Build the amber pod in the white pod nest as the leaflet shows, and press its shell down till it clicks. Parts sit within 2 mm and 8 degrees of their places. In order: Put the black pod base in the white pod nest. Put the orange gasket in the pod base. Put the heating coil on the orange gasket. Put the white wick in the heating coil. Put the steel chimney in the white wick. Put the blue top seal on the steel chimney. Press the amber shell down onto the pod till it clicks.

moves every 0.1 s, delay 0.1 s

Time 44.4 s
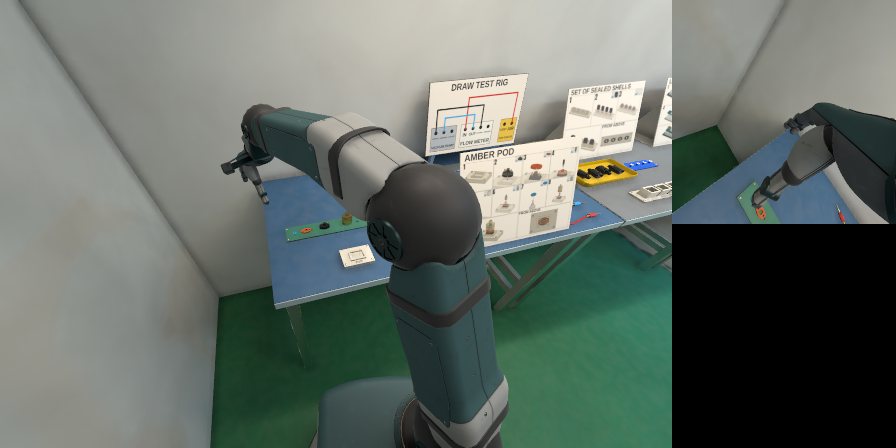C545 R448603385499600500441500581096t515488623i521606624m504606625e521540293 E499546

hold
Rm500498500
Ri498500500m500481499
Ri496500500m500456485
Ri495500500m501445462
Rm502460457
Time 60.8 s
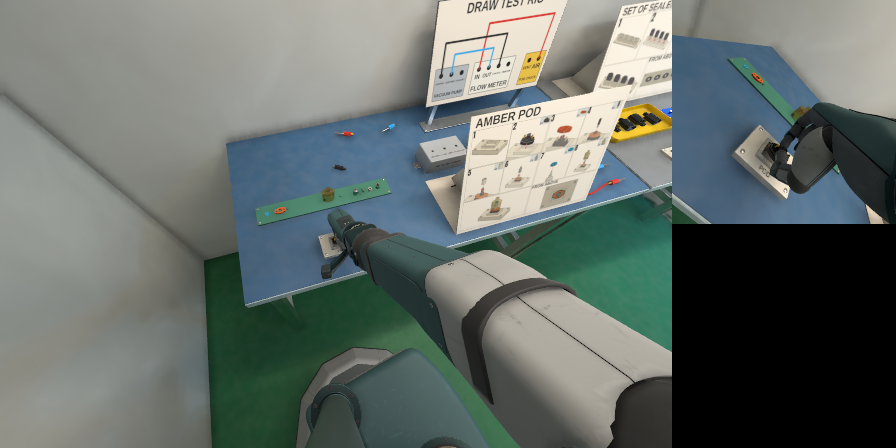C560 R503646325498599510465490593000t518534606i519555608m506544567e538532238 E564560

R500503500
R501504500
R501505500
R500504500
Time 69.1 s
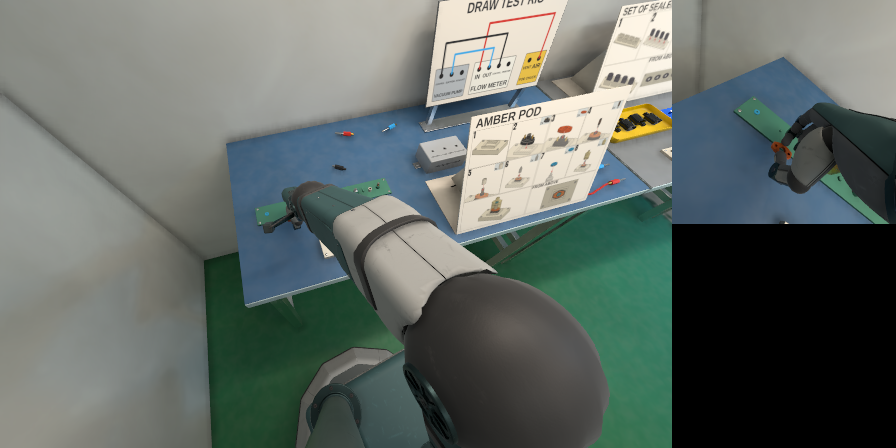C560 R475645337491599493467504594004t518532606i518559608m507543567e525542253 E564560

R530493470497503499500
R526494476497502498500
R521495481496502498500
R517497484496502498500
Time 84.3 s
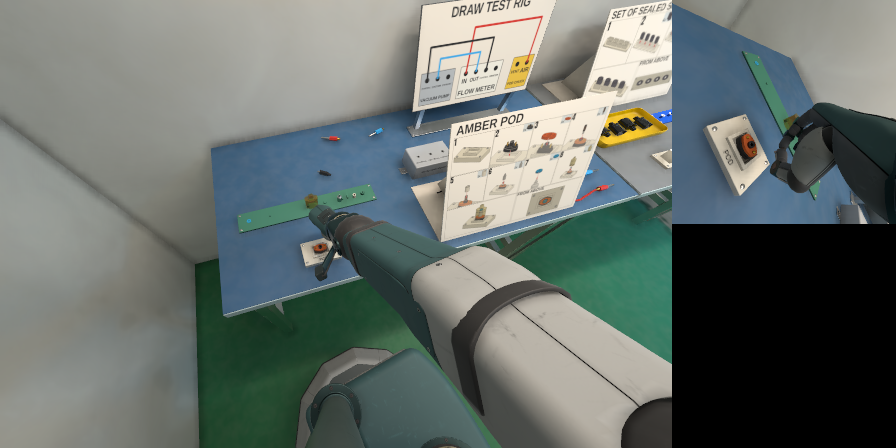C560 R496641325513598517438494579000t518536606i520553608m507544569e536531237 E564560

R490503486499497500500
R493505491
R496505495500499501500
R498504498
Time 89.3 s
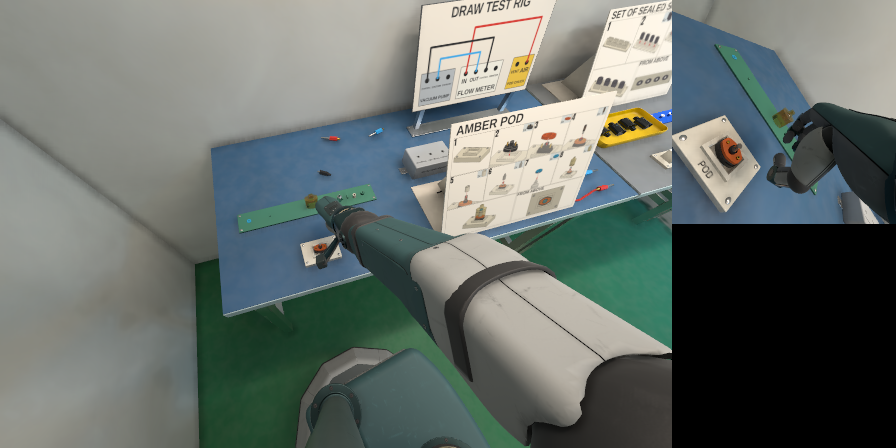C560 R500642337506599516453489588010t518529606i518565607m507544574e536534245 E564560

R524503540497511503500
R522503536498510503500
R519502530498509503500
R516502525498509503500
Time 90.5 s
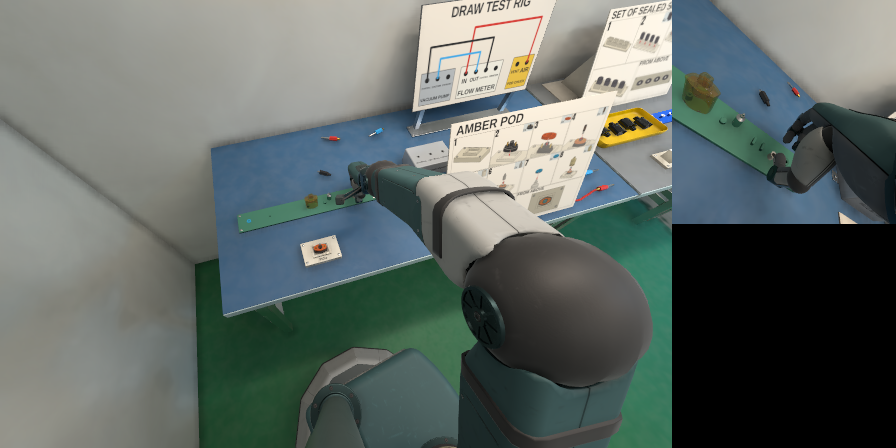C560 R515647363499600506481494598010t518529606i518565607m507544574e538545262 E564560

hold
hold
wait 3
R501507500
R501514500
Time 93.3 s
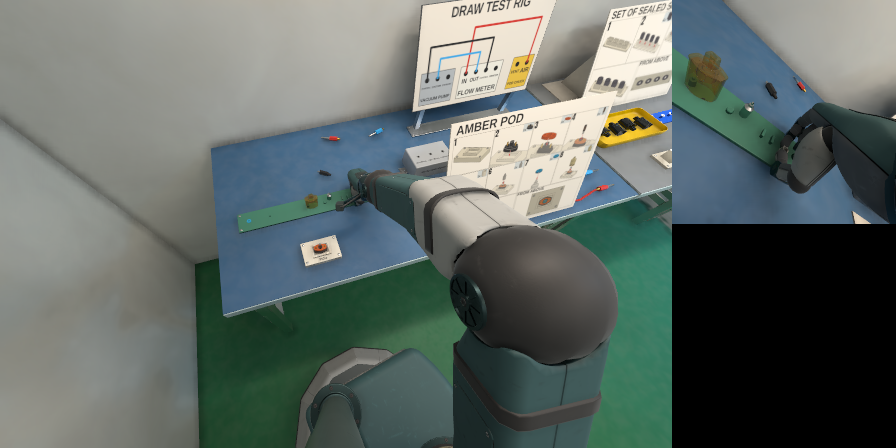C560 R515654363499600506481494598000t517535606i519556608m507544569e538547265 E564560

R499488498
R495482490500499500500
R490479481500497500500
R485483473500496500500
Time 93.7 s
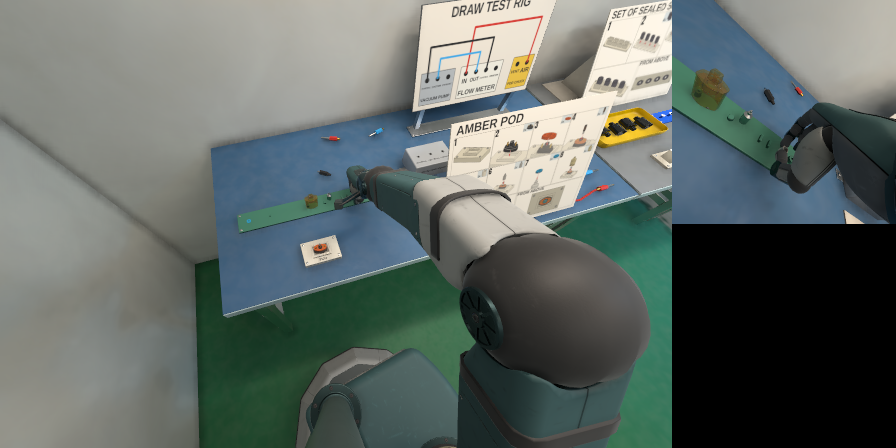C560 R514648360499600506480494598000t517535606i519556608m507544568e538544262 E564560

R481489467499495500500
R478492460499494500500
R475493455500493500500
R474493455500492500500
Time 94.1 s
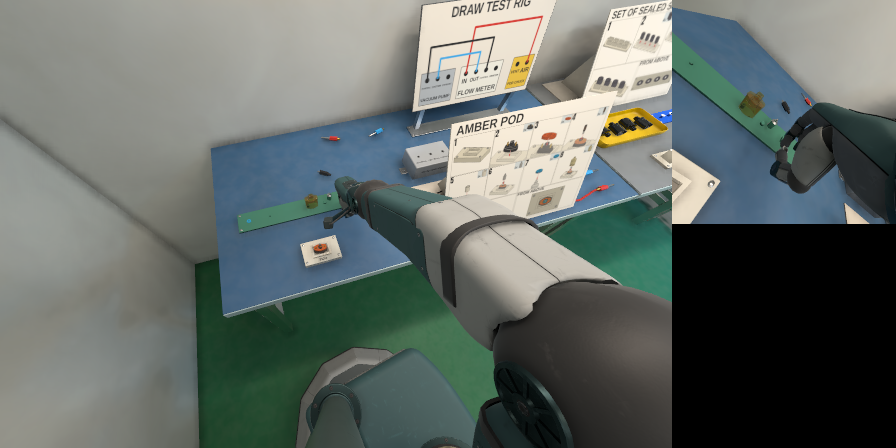C560 R504642342498600507470493595000t517535606i519556608m507544568e537535247 E564560

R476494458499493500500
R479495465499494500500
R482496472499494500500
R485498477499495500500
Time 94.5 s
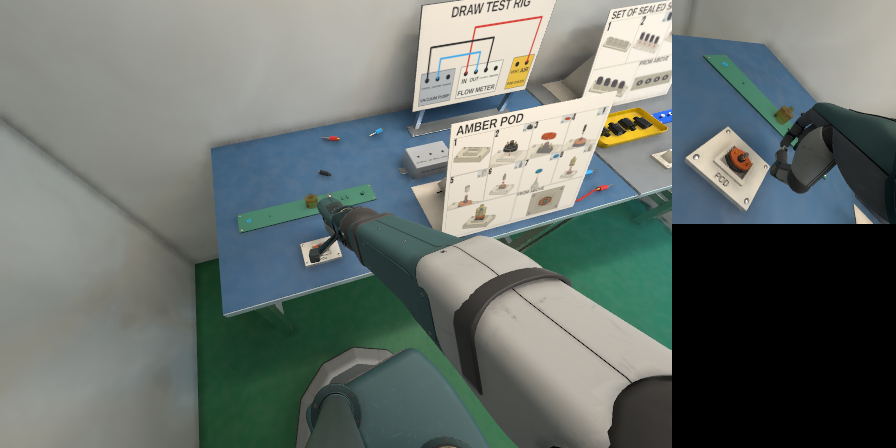C560 R496640328498600506462493592000t517535606i519556608m507544568e537532239 E564560

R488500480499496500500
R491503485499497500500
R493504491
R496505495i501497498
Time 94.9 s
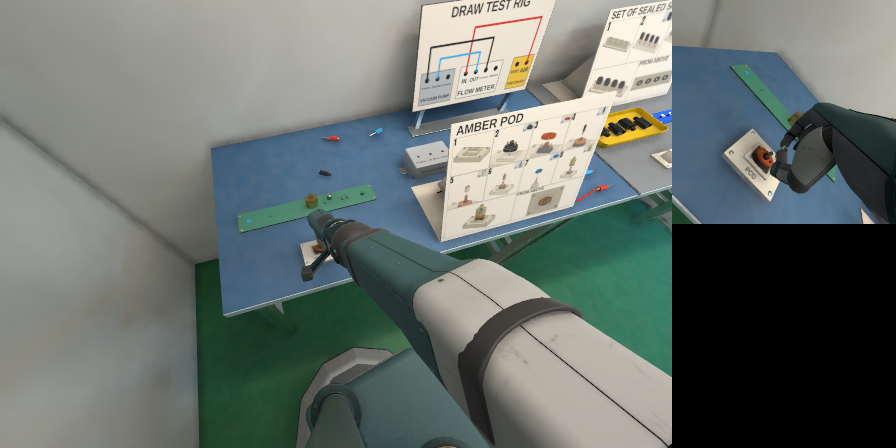C560 R492641321498600506457494590000t517535606i519556608m507544568e537530234 E564560

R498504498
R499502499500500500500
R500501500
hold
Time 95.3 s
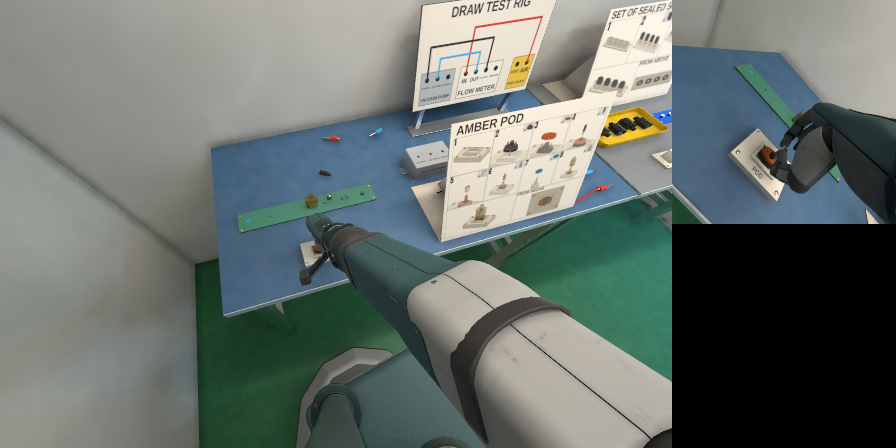C560 R492642320498600505457494590000t517535606i519555608m507544568e536531235 E564560

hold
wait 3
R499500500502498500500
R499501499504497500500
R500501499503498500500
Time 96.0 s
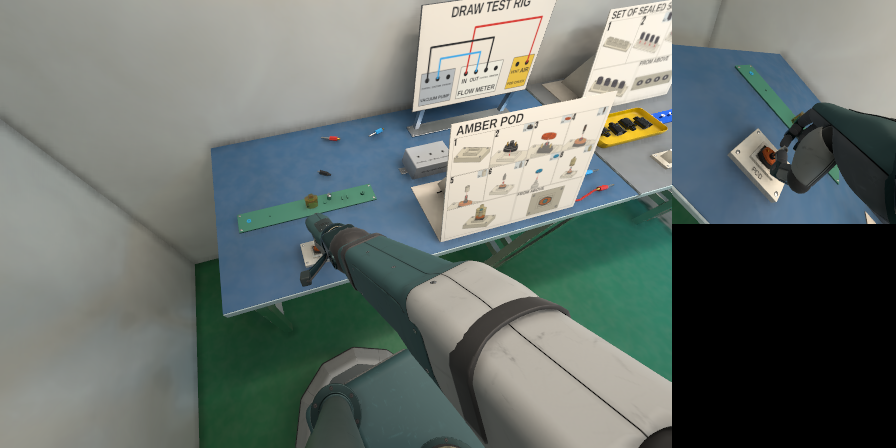C560 R491642320498600507455493589000t517535606i519555608m507544568e536531235 E564560

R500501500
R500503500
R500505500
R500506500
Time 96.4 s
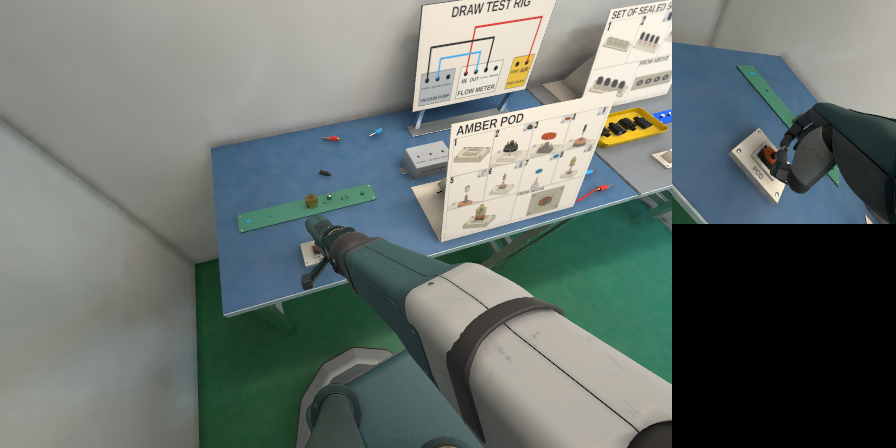C560 R491643320498600509454491589000t517535606i519555608m507544568e536531235 E564560

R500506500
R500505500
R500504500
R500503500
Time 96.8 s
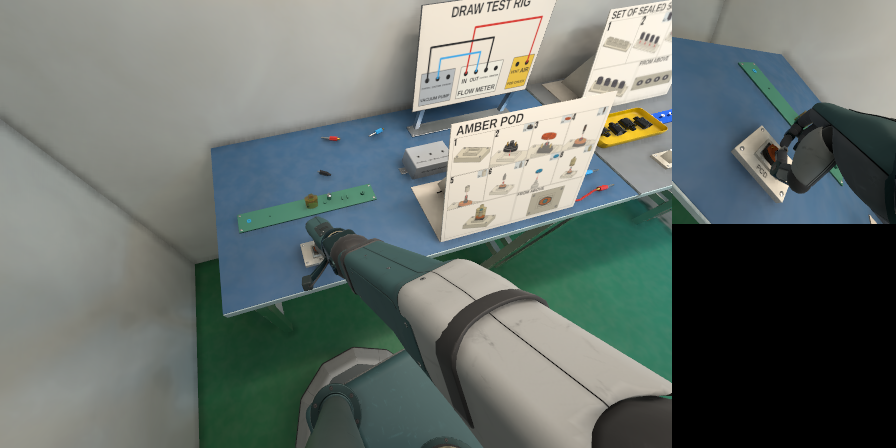C560 R491646320498600509454491589000t517535606i519555608m507544568e535531237 E564560

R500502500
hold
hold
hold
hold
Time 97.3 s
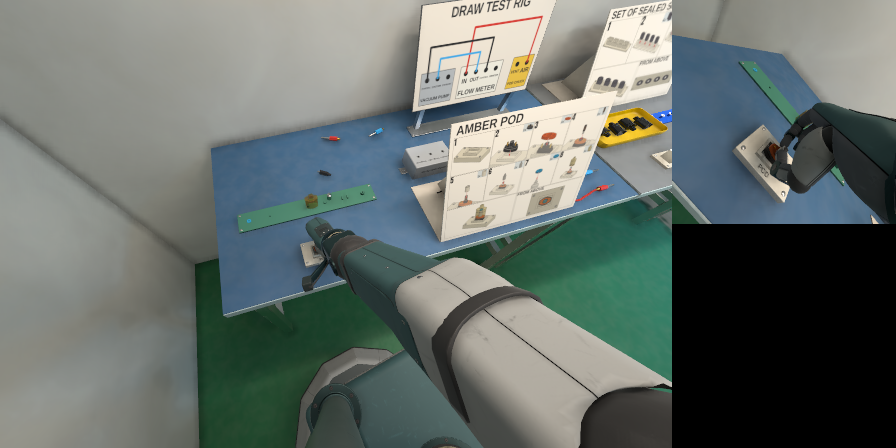C560 R491647320498600509454491589000t517535606i519555608m507544568e535532237 E564560

hold
Rt501501500i500499500
Rt500500499i500499500
Rt500498500i500502500
Rt500496500i500504499
Rt500493501i499510499m500500502
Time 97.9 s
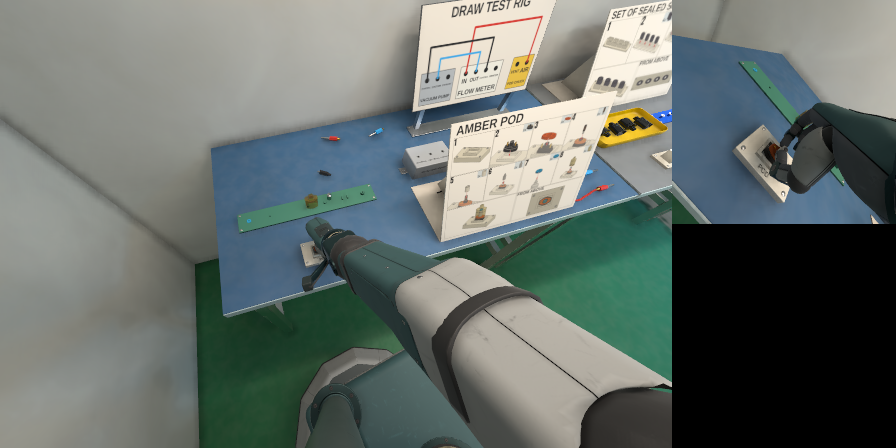C560 R491647320498600509454491589002t518533606i519556608m507544568e535532237 E564560

Rt500495500i499508500m500500504
Rt500498500m500500504
Rt500501500m500500503
Ri499500500
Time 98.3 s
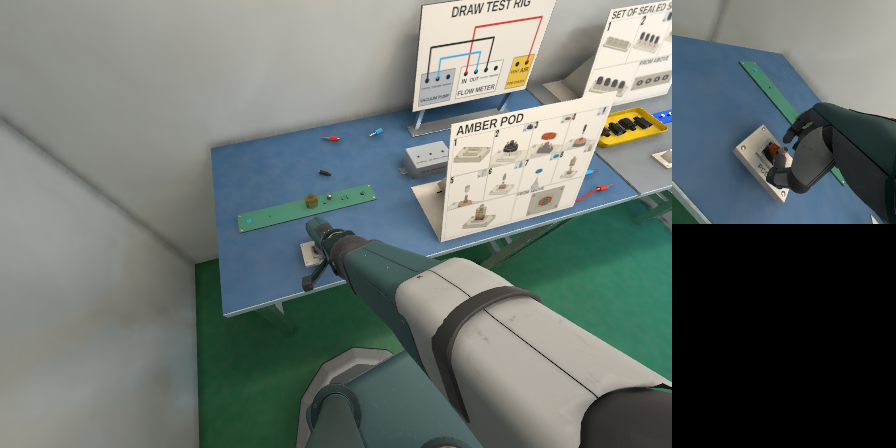C560 R491647320498600509455491589011t518528606i518565607m507544573e535532237 E564560

Rm500500502
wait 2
R501495500t500498500i500502500
R501489501
R503485507500501500500i500501500
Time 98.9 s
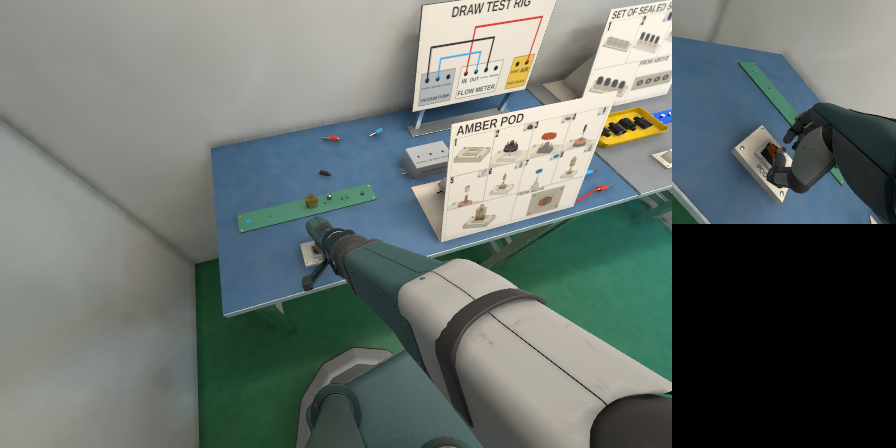C560 R491645320498600509455491589011t518528606i517566607m507544574e535531237 E564560

R505484515500503500500
R507488523499504500500
R509494528499505500500
R511498533499506500500
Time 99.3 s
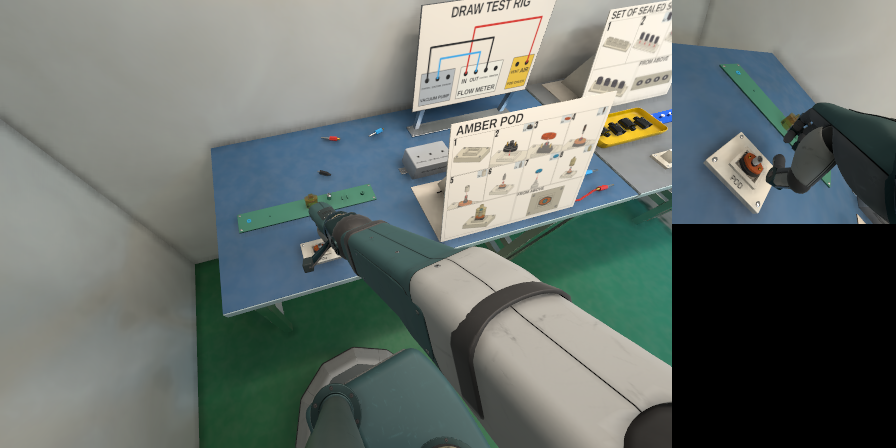C560 R493640327498600508459492591013t518527607i517567607m507544574e536531237 E564560

R513499538500506500500
R515499542500506500500
R515500542500506500500
R514501538499505500500
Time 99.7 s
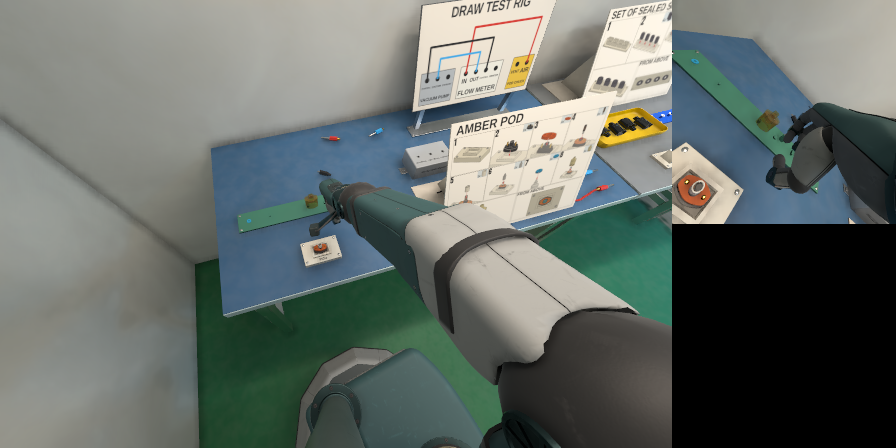C560 R499639344499600507467493594013t518527607i517566607m507544574e535535246 E564560

R512501533499504500500
R510505526500504500500
R508509520500503501500
R505510512
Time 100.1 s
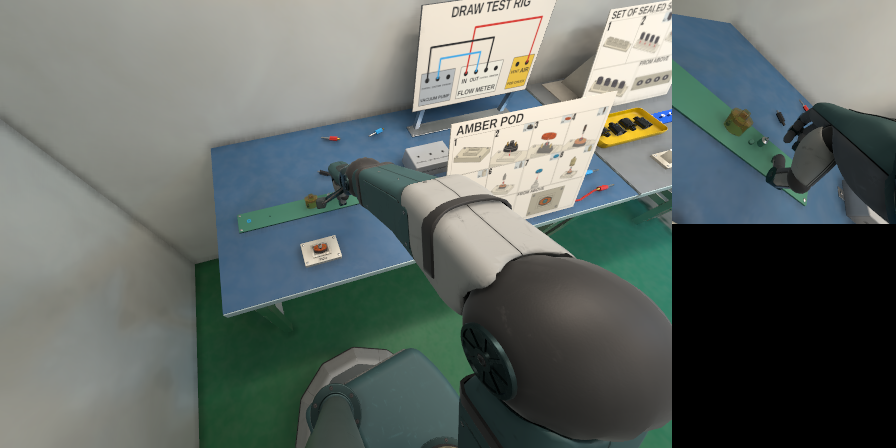C560 R503642358499600505474495596013t518527607i517566607m507544574e535542258 E564560

R502509505
R501506501
R501503500500500500500
R501502500
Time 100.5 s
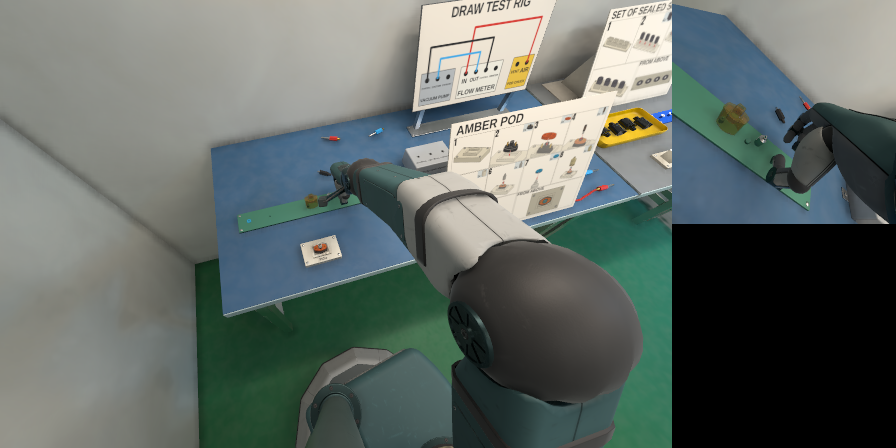C560 R504644360499600505474495596013t518527607i517566607m507544574e535544260 E564560

hold
R500501500
hold
hold
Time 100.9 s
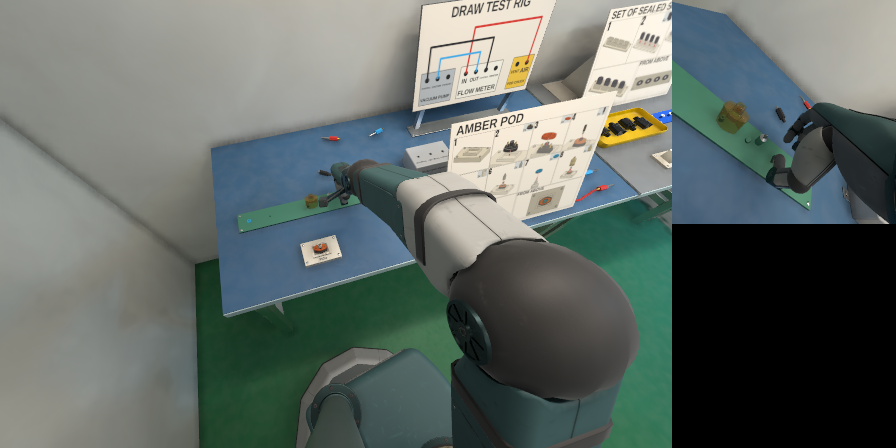C560 R504645360499600505474495596013t518527607i517566607m507544574e535544260 E564560

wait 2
R495498501500499500500
R490496502
R487496502500498500500
R486496502501498500500
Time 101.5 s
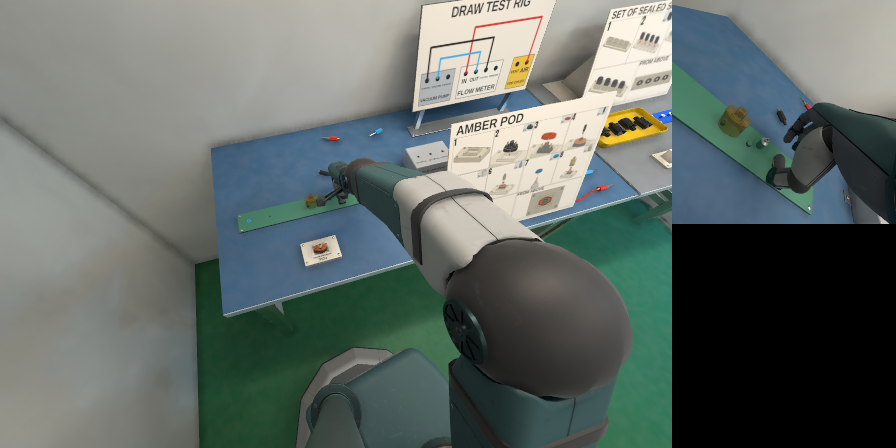C560 R502644360499600505473495596013t518527607i517566607m507544574e534544260 E564560

R488499502500498500500
R491502501500499500500
R495503500
R499503500
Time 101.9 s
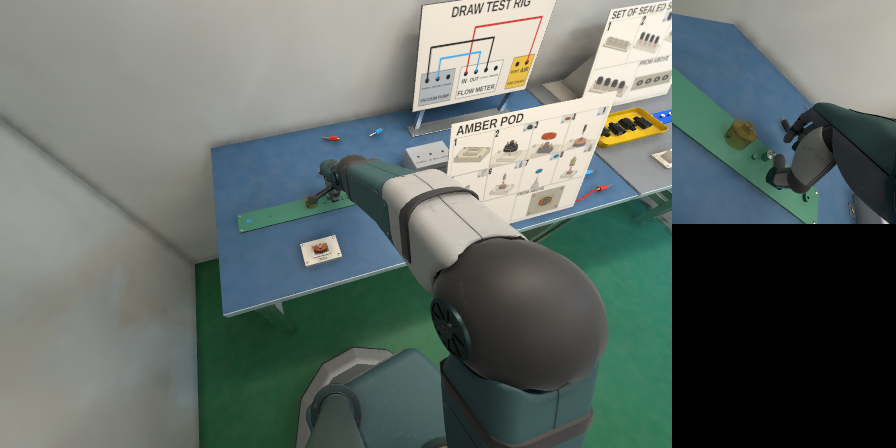C560 R497644361499600505470495595013t518527607i517566607m507544574e532545261 E564560

R500502500
hold
hold
hold
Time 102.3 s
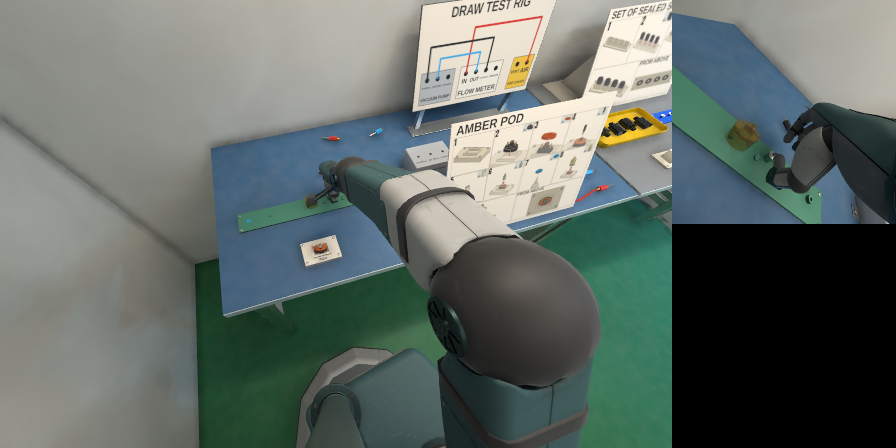C560 R497645361498600505470495595013t518527607i517566607m507544574e532546262 E564560

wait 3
R500506500
R500511500
R500514500
R500513500
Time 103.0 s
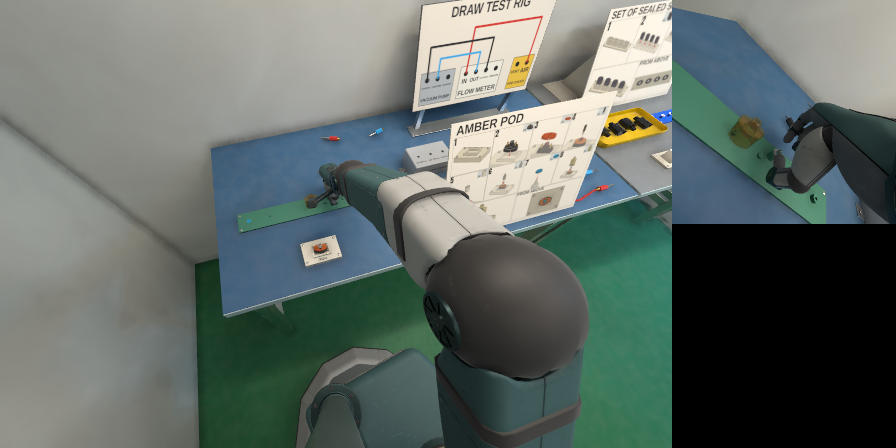C560 R497648361498600505470495595013t518527607i517566607m507544574e531547263 E564560

R500511499
R500508500
R500504500
hold
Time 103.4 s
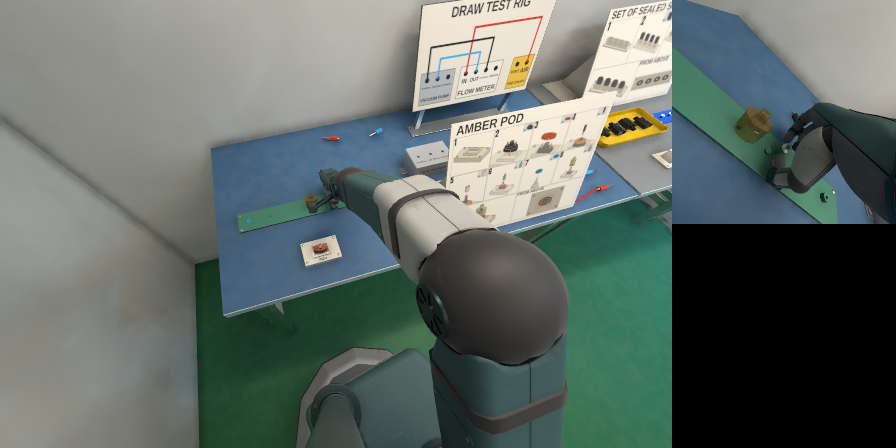C560 R496652361498600505470495595013t518527607i517566607m507544574e531548265 E564560

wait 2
Rt500505500i500495500
hold
Ri501495500
Rt500502500i501495500
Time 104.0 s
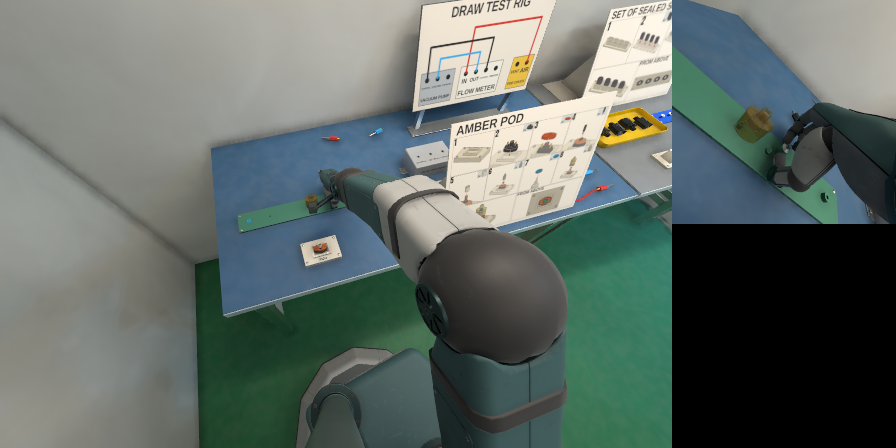C560 R497652361498600505470495595008t518530607i518563608m507544574e531549265 E564560

Ri501495500
Rt500502500i500495500
Rt500503500i500498500
Rt500500499i500499499m499500499
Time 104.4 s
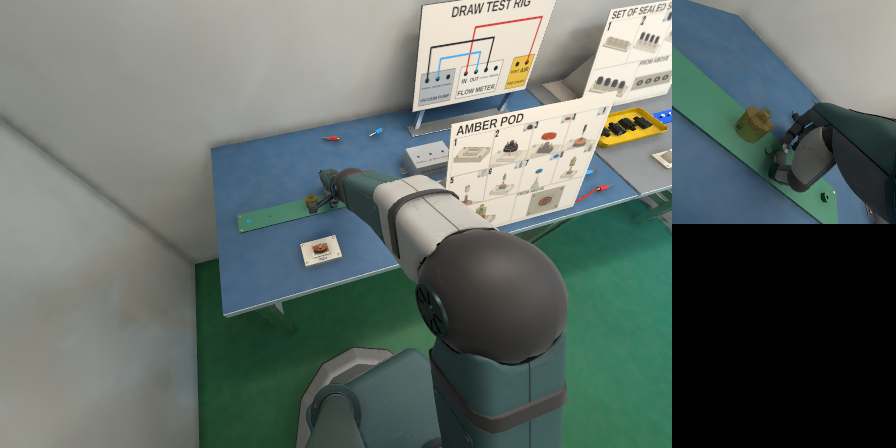C560 R497652361498600505470495595003t518532607i519558608m507544574e531549265 E564560

Rm500500497
Rt500502499i500497499
Rm500500497
Rm500500497
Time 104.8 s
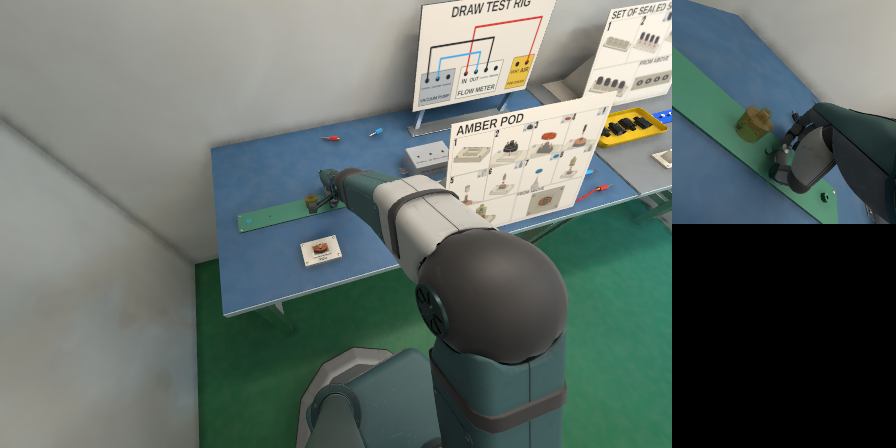C560 R497652361498600505470495595003t517532606i518557607m507544572e531549265 E564560

Rm500500497
R500497500
R500492500
R500486497
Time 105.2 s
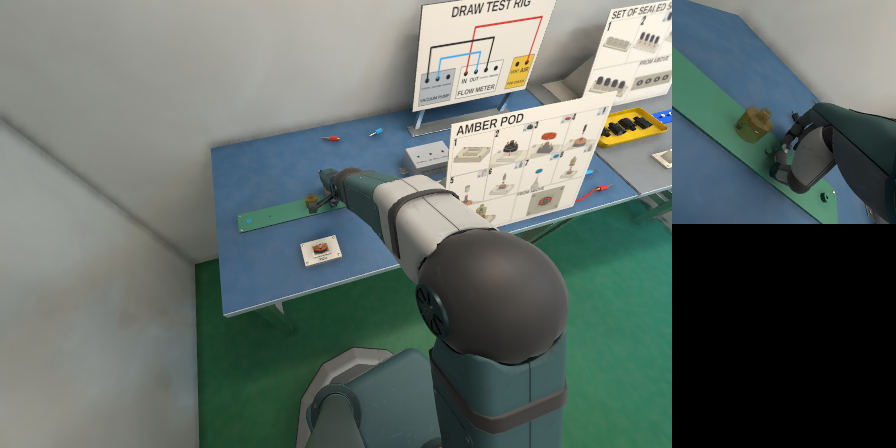C560 R497652361498600505470495595002t517533607i518557608m507544569e531548265 E564560

R499481492500499500500
R497481483499498499500
R496485473497498499500
R496488464497497499500
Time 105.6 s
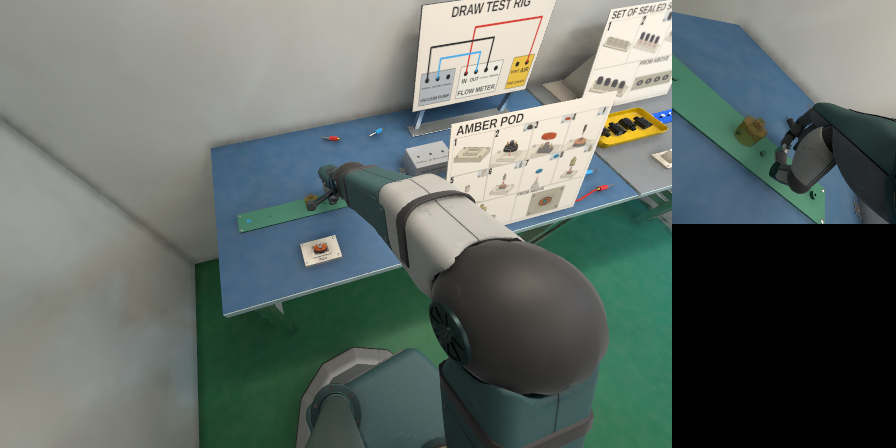C560 R496645357499600505469495595002t517533607i518557608m507544568e532544259 E564560

R495491458497496499500
R493493455496496499500
R493495456496496499500
R494495462496496498500
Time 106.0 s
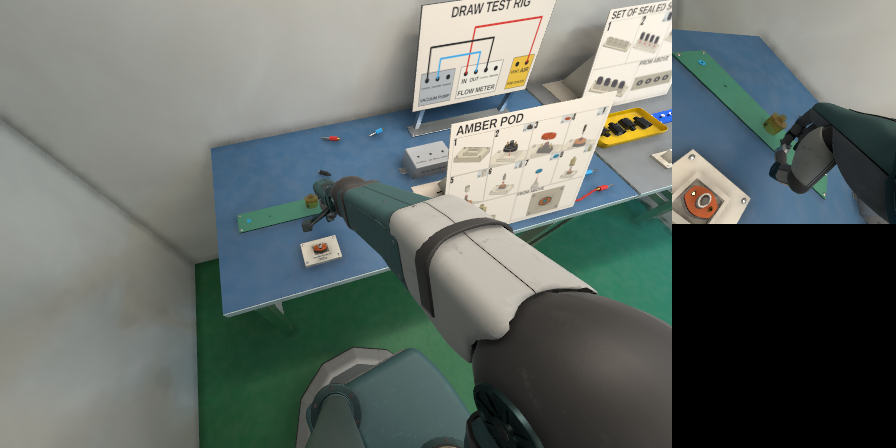C560 R494641340500600500464500593002t517533607i518557608m507544568e533536248 E564560

R495496469496496498500
R495498474497497499500
R496499478497497499500
R496501483497498499500
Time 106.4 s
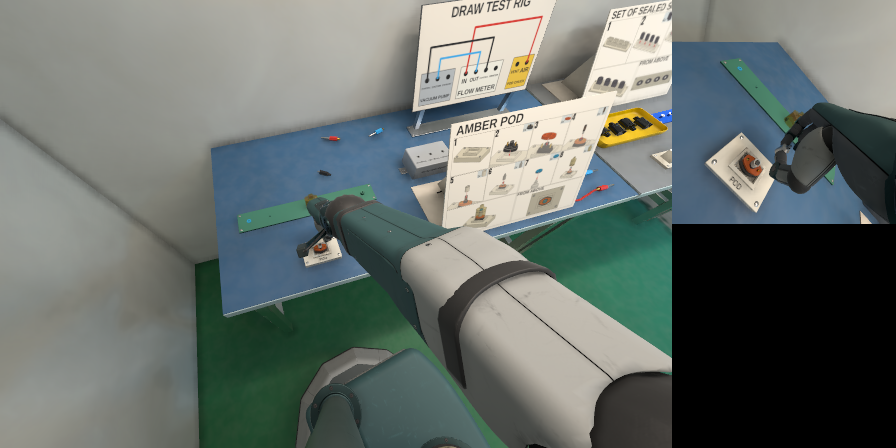C560 R492639326502600496459504591002t517533607i518557608m507544568e535532238 E564560

R497504488498499499500
R498505493499499499500
R499504497
R499503499499500500500
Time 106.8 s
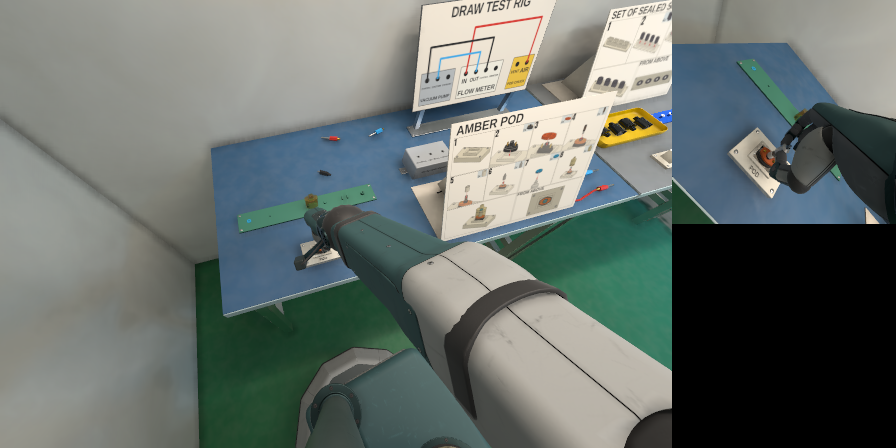C560 R491640320504600494456507590002t517533607i518557608m507544568e535531236 E564560

hold
R500500500
hold
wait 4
R500502500501501501500
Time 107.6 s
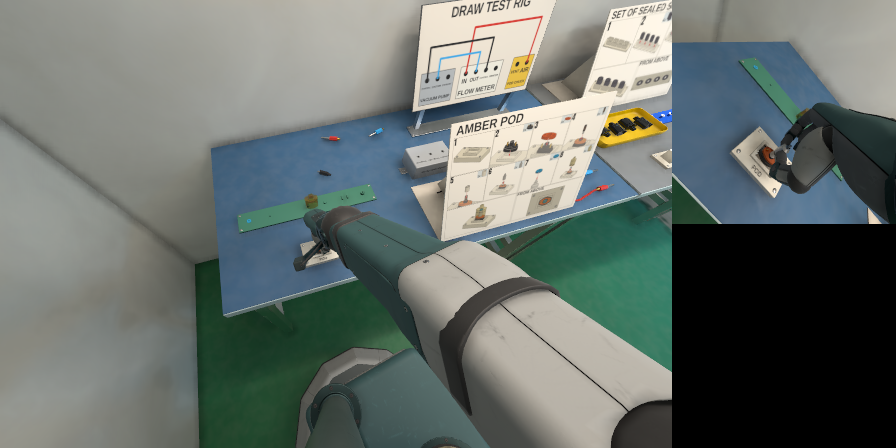C560 R491641320504600493457508590002t517533607i518557608m507544568e535532237 E564560

R500504501
R501504501500501501500
R501502500
R501501499
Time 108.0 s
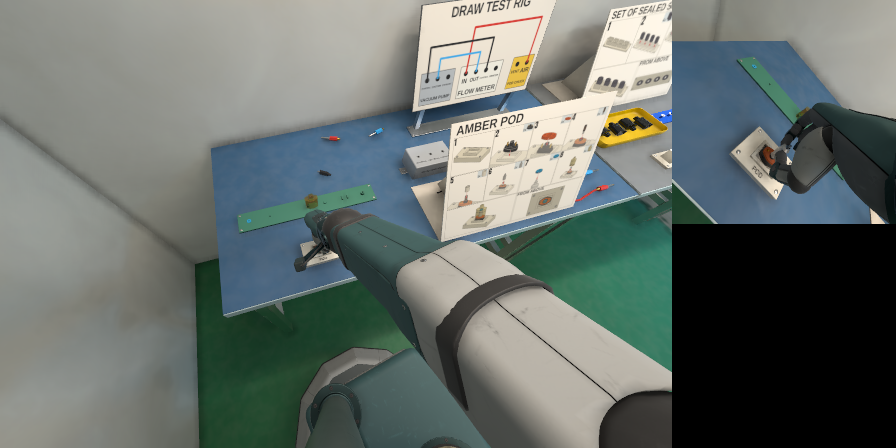C560 R491643320502600493458507590002t517533607i518557608m507544568e535532238 E564560

R500501499
R500502499502500501500
R501503499504500502500
R501502499507500503500
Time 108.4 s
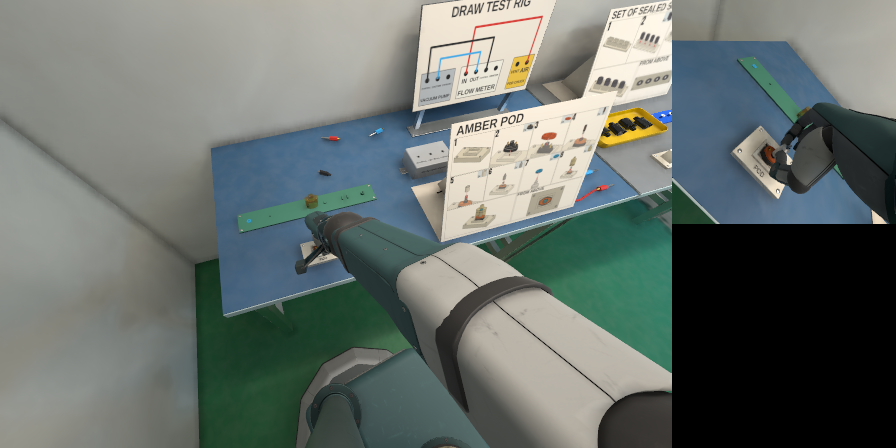C560 R491644320501600496458504591002t517533607i518557608m507544568e535532237 E564560

R500502499508500504500
R500503499506500503500
R500505500
R500506500
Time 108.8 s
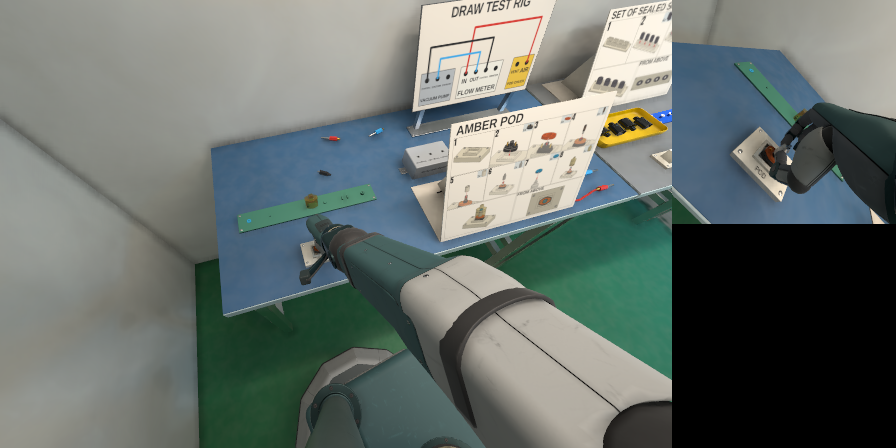C560 R491645320497600505458495591002t517533607i518557608m507544568e535531237 E564560

R500505500
hold
hold
hold
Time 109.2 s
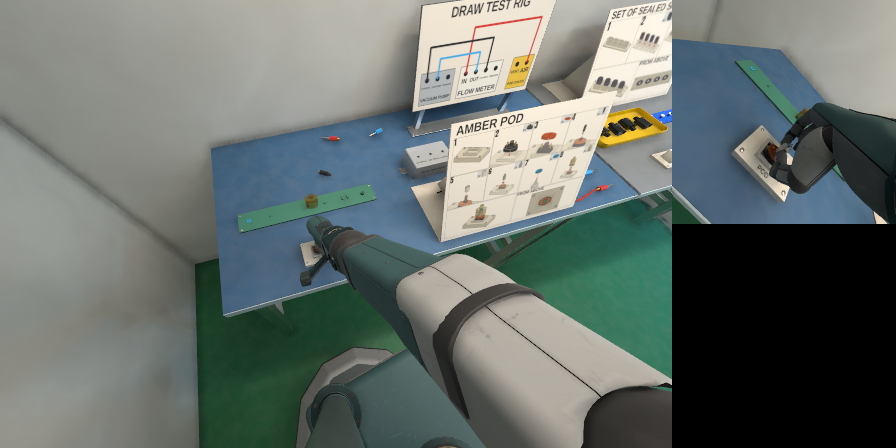C560 R491646320497600505458494591002t517533607i518557608m507544568e535532238 E564560

hold
hold
hold
hold
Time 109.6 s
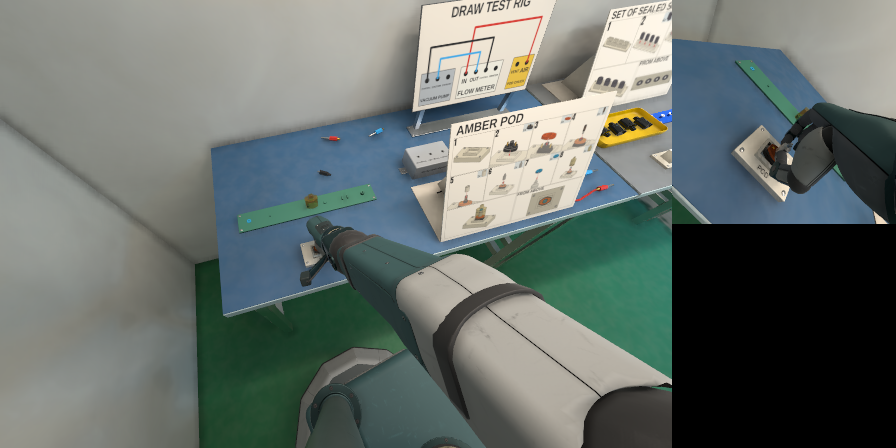C560 R491646320497600505458494591002t517533607i518557608m507544568e535532238 E564560

R501501499503502503500
R501499499505503505500
R501497499504502504500
R500496500
